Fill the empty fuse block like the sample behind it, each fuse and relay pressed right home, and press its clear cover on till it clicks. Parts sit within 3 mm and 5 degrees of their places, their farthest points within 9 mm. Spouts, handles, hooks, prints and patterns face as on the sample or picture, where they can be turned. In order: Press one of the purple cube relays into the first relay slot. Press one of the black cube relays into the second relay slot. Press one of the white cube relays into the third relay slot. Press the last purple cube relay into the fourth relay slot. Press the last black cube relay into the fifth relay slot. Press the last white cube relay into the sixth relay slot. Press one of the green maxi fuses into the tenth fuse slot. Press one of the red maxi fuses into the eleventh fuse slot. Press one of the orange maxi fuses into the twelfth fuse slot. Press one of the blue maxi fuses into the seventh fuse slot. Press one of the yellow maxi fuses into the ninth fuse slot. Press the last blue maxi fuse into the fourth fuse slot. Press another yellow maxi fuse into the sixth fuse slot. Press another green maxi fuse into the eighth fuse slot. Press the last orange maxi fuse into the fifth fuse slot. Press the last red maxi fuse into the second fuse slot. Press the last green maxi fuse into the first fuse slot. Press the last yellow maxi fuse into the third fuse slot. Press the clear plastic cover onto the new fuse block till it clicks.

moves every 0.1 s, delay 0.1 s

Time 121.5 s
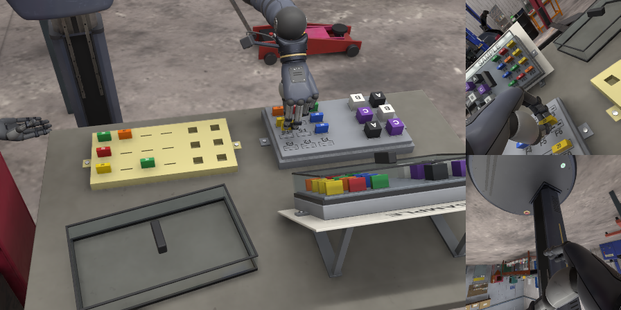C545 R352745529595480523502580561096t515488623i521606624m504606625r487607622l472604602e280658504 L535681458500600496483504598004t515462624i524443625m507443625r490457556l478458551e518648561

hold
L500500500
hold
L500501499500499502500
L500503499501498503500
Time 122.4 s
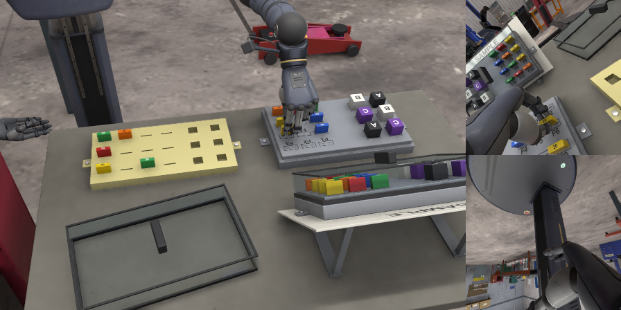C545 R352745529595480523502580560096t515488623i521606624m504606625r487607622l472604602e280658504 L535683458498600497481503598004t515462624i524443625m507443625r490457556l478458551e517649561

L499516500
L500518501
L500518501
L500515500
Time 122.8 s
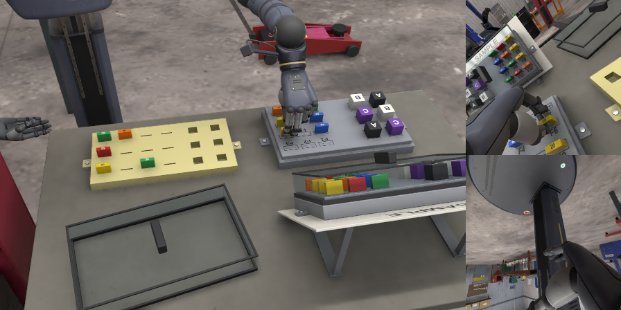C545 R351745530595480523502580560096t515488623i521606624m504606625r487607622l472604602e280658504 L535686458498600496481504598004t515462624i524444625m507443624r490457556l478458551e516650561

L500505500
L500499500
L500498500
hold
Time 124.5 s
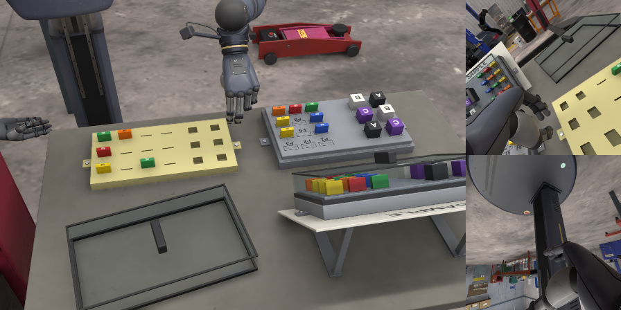C545 R352745529595480523502580561096t515488623i521606624m504606625r487607622l472604602e280658504 L495675459498600497483503599016t515469624i524437625m507438625r490460564l478461557e514654557

L453500501500521500500r500500502l500500502
L466500501500533500500
L476500501500538500500
L478500500500539501500l501500501e504494488
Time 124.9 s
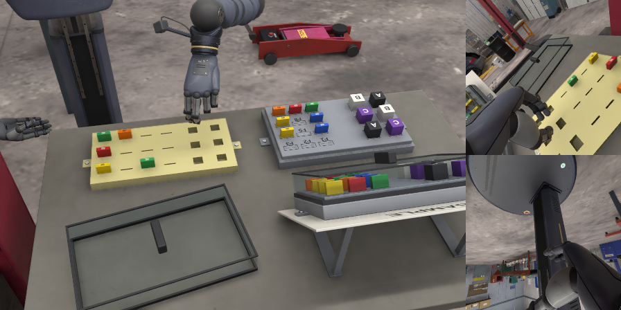C545 R352745529595480523502580561096t515488623i521606624m504606625r487607622l472604602e280658504 L478675459498600498524502597016t515469624i524437625m507438625r490460566l478461559e514653553

L478500500500540501500e501498483
L477500500500540500500e498500478
L477500500500539500500
L478500500500539501500
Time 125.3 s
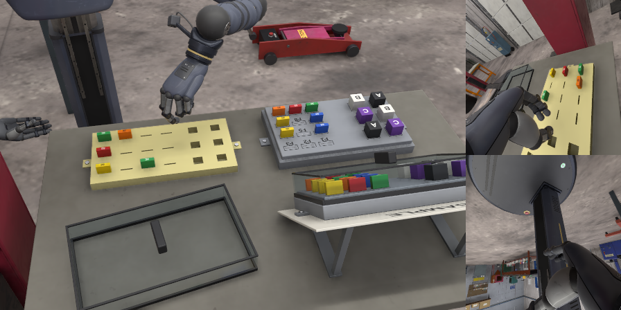C545 R352745529595480523502580561096t515488623i521606624m504606625r487607622l472604602e279658504 L468675459497600500574502567016t515469624i524437625m507438625r490460566l479461559e513653544

L478500500500539501500
L477500500499539500500
L476500500499539500500
L476500500500539500500
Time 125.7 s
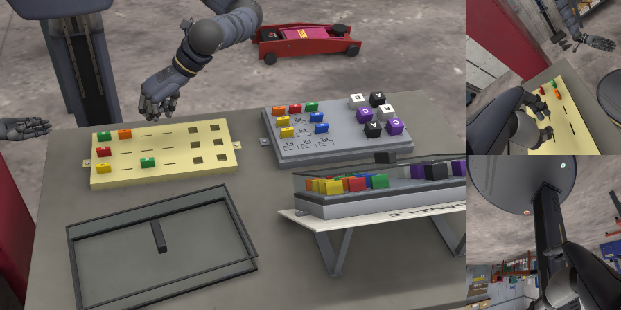C545 R352745529595480523502580561096t515488623i521606624m504606625r487607622l472604602e280658504 L458675459497600501599503515016t515469624i524437625m507438625r490460566l479461559e509653528

L477500500500539500500
L477499500500539500500e486487461
L476500500500539501500e493474461
L476500500500538501500e494467461
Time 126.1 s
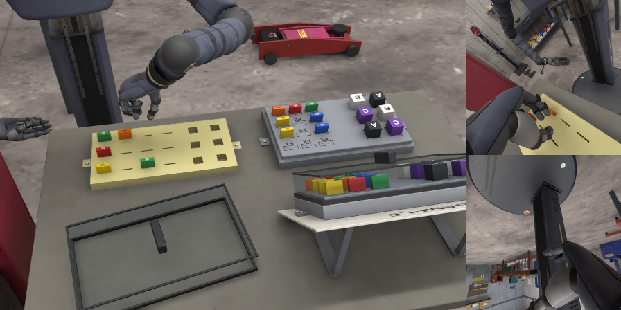C545 R352745529595480523502580561096t515488623i521606624m504606625r487607622l472604602e280658504 L448675459498600503590503458016t515469624i524437625m507438625r490460566l479461559e503647511

L477500501500538500500e490465461
L477501501500539500500e485463461
L476502501500539501500e479464462
L475504501500538501500e474465464
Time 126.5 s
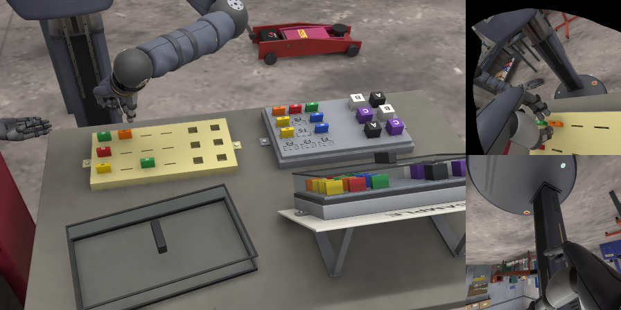C545 R352745529595480523502580561096t515488623i521606624m504606625r487607622l472604602e280658504 L438675460499600504552504415016t515469624i524437625m507438625r490460566l479461559e497632495

L470510501500533500500e468470467
L467518501500525500500e464482472
L475525501500514500500
L487527501
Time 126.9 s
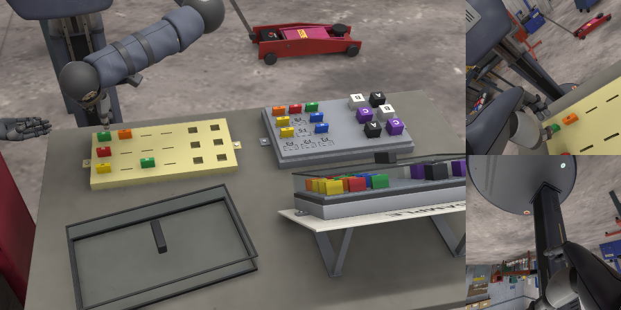C545 R352745529595480523502580561096t515488623i521606624m504606625r487607622l472604602e280658504 L426682460501600504517504402016t515469624i524437625m507438625r490460566l479461559e483625483

L497523501
L500516500
L500509500
hold
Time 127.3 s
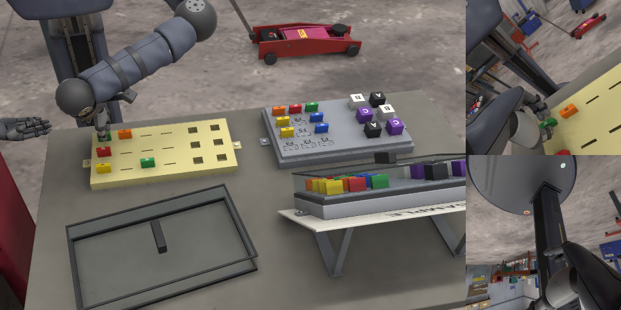C545 R352745529595480523502580561096t515488623i521606624m504606625r487607622l472604602e279658504 L425689460500600504517504402016t515469624i524437625m507438625r490460566l479461559e481629483

hold
hold
hold
hold
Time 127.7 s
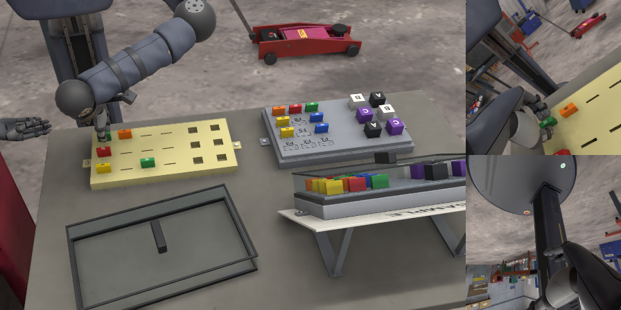C545 R352745529595480523502580561096t515488623i521606624m504606625r487607622l472604602e279658504 L425690460500600504517504402016t515469624i524437625m507438625r490460566l479461559e481629483

L500500499t500496500i500505500m500504500
L500501499
L501501499t500496500i500505500m500504500
Lt500496500i500505500m500504500
